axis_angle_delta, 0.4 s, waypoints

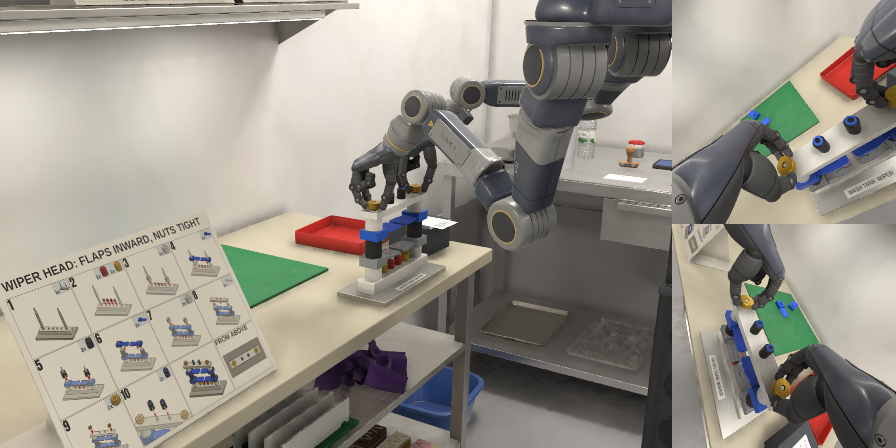R 520 -143 1087, 0 -1 -100, 77 63 0, 21, tips 16 28 124, 24 64 125, 5 64 125, -10 41 58, -21 41 53. L 520 35 1088, 1 0 -100, -100 -3 -1, 21, tips 15 -27 124, 23 -62 125, 6 -64 125, -10 -41 58, -22 -41 52. Base. Camera -316 1422 1509, 54 -80 -28, -83 -56 0

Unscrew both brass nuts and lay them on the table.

right position: 0.0 0.0 0.0; rotation: 0.03 0.03 1.00 12.0; gripper: 0.6; thumb: 0.1 2.2 -0.7; index: -0.2 -1.2 -0.4; middle: 0.0 -1.0 -0.4; ring: 0.0 0.0 -0.1; little: 0.0 0.1 -0.2
left position: -0.1 0.0 0.0; rotation: 0.01 0.00 1.00 12.1; gripper: 0.6; thumb: 0.2 -2.1 -0.7; index: -0.2 1.2 -0.4; middle: -0.1 1.1 -0.5; ring: 0.0 -0.1 -0.2; little: 0.0 -0.1 -0.2
base: 0.0 0.0 0.0
